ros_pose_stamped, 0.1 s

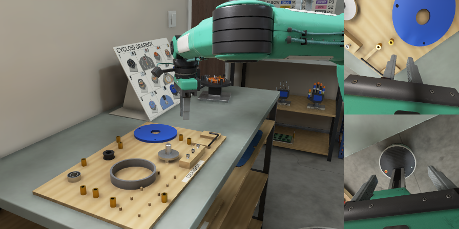R 347 -137 378, 0 1 -100, 0 -100 -1, 110. L 509 395 84, -1 0 -100, 77 -64 0, 23. Base. Camera -23 1126 403, 59 -74 -33, -78 -62 0
right_pose: {position: {x: 0.3467, y: -0.1374, z: 0.3778}, orientation: {x: -1.000, y: 0.000, z: 0.001, w: 0.006}}
right_gripper: {position: 0.1100}
left_pose: {position: {x: 0.5086, y: 0.3946, z: 0.0835}, orientation: {x: -0.905, y: -0.425, z: 0.003, w: 0.000}}
left_gripper: {position: 0.0232}
base: {forward: 0.0000, left: 0.0000, turn_left: 0.000}

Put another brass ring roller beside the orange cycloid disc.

right_pose: {position: {x: 0.3465, y: -0.1375, z: 0.3775}, orientation: {x: -1.000, y: 0.000, z: 0.001, w: 0.006}}
left_pose: {position: {x: 0.5000, y: 0.4197, z: 0.0691}, orientation: {x: -0.905, y: -0.425, z: 0.003, w: 0.002}}
